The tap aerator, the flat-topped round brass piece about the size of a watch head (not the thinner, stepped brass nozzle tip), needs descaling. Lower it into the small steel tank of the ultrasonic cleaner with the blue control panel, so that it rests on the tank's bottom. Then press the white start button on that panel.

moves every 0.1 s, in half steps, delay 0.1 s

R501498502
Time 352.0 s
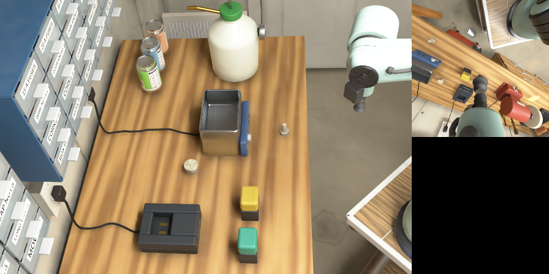C551 R558707427500600500564500423040e639644381

R491504505500498500500
R475512510500494500500
R453522518500488500500
R431532525500482500500
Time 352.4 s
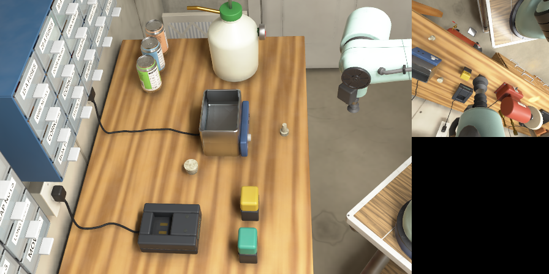C551 R552710429500600500568500426040e632641384

R418538531500474500500
R413540532500470500500
R413540532501468502500
R415540530500466503500
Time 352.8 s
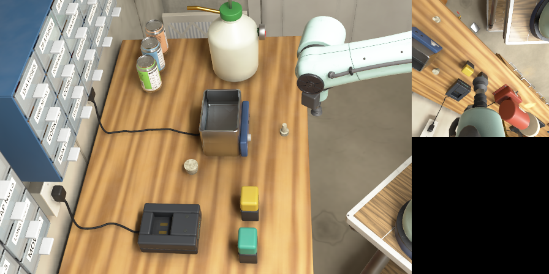C551 R533719436501600500582499443040e609637392

R418540531500464503500
R422538530501464502500
R424536526501464502500
R427536526500464500500
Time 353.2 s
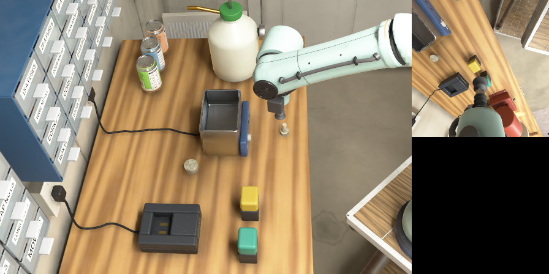C551 R514728442500600500595500468040e587639398

R430536527500464500500
R431538525500464503500
R431538525500464503500
R431538525501464502500e430530534
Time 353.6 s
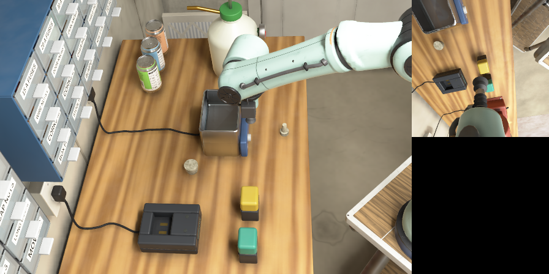C551 R498737448500600500600500496040e568644403

R433542524501464502500
R433544524500466500500
R430548524500464500500
R431552525501464502500
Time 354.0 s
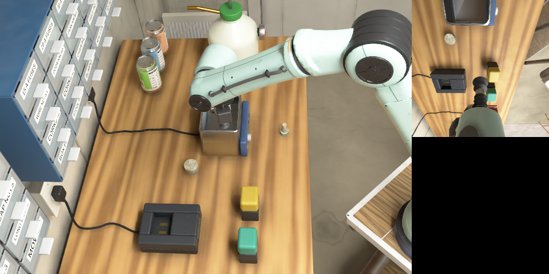C551 R482748454501600500597499523040e552653411

R431556525500464503500
R431562525500466503500
R434572523501468502500
R442580520501470502500
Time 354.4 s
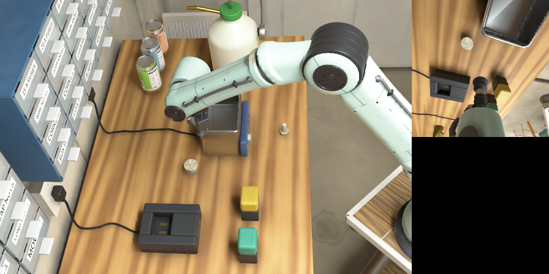C551 R466763459500600500588500548040e537666420

R458582517500474500500
R475584510500480500500
R488572504500488503500
R498550501
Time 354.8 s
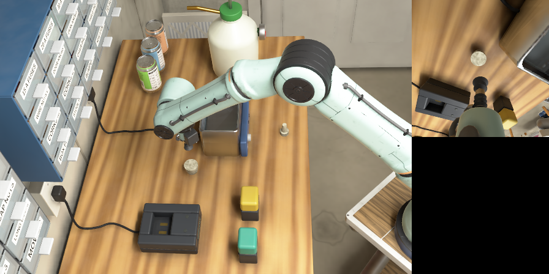C551 R459781462500600500579500561040e528678426

R503526500
hold
hold
hold
hold
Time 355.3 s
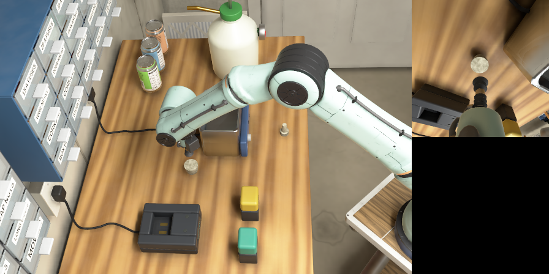C551 R459785462500600500579500561040e527680426

hold
hold
R504494499
hold
R504496499
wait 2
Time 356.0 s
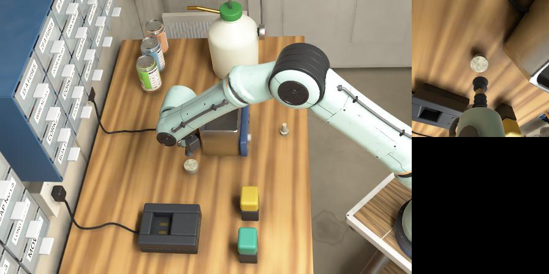C551 R459784462500600500579500561040e527680426

R503512500500500500460
R503530500
R500546500
R500552500
R501540502
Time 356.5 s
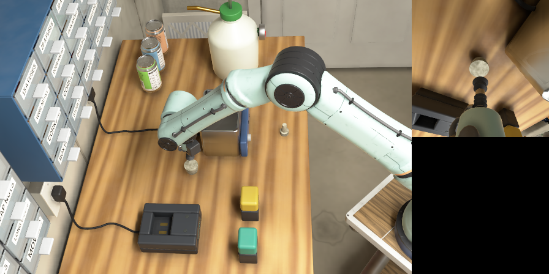C551 R459793462500600500579500561000e524685427

R503526500
R503518500
R503516500
hold
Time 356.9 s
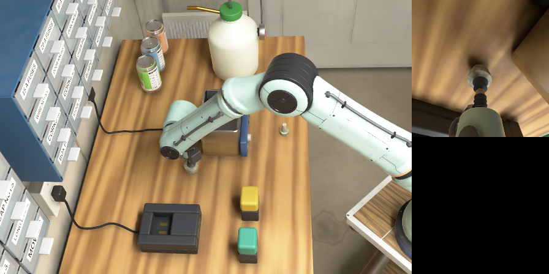C551 R459799462500600500579500561000e522688428

R500504500
hold
hold
R502488499
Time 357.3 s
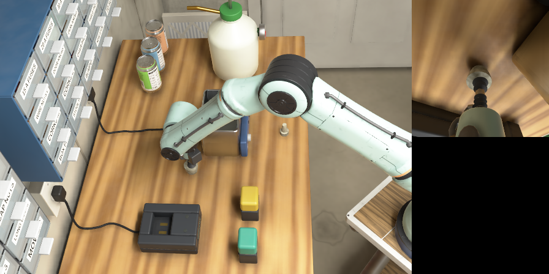C551 R459799462500600500579500561000e522688428

R503470500
R501442502
R502420499
R502402499500508500500
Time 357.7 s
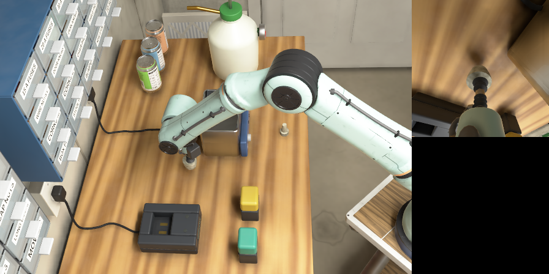C551 R459788462500600500579500561000e526682427

R504396502500518500500
R510394510500524500500
R520400523499528498500e532460486
R535416546499530498500
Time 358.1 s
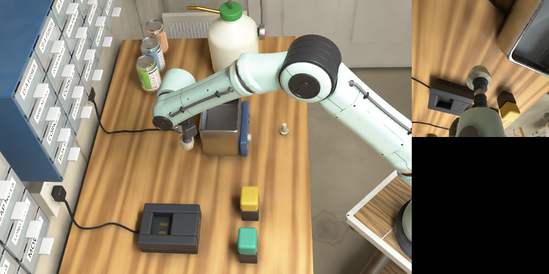C551 R461766465500600500588500547000e533672424

R549438563500532500500
R562464576500532500500
R564486579500528500500
R561502579500524500500
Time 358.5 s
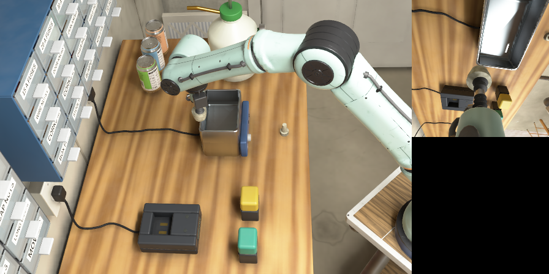C551 R473757481500600500597500525000e540667428

R555512571502520499500
R539520551502512499500
R522522526
R509514508
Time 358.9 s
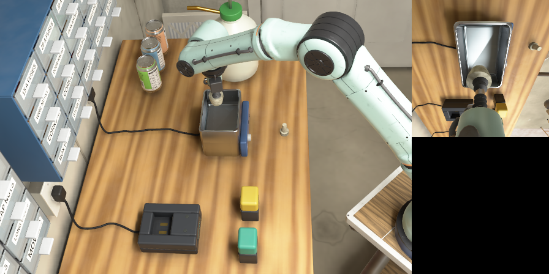C551 R481761492500600500599500515000e541669434

hold
R503498500
hold
R503500500
R502514499
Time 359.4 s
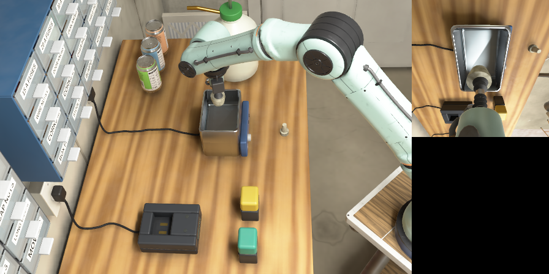C551 R482762492500600500599500515000e541669434

R503532500
R504552499
R506568501
R503572500
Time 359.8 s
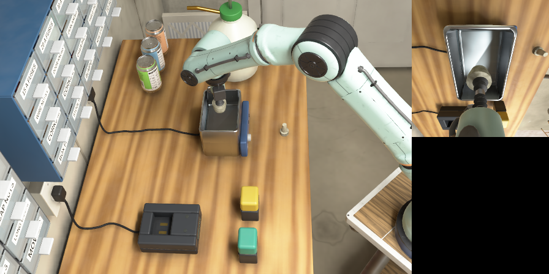C551 R482773492500600500599500515000e538673436

R503564500
R504548499
R504532499
R503520500
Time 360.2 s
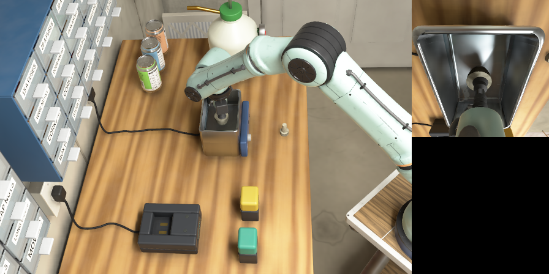C551 R482785492500600500599500515000e535679439

R503514500
R503506500
hold
hold
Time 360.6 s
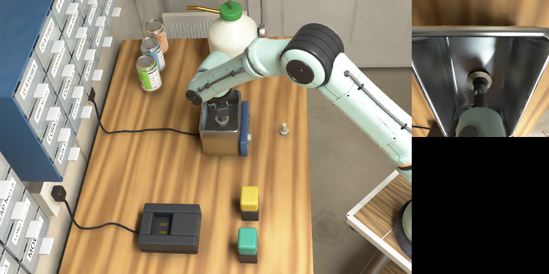C551 R482787492500600500599500515000e534680439

R502502499500502500530
R502500499
R502498499
R503494500
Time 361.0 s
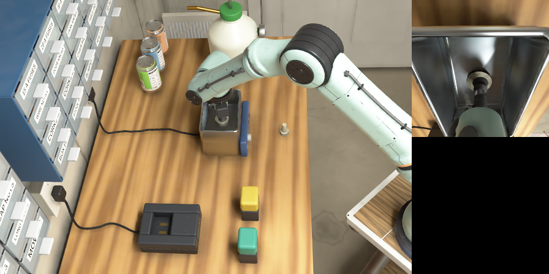C551 R482787492500600500599500515040e534680439

R503476500
R504452499
R509428495499500506500
R518412494500500513500
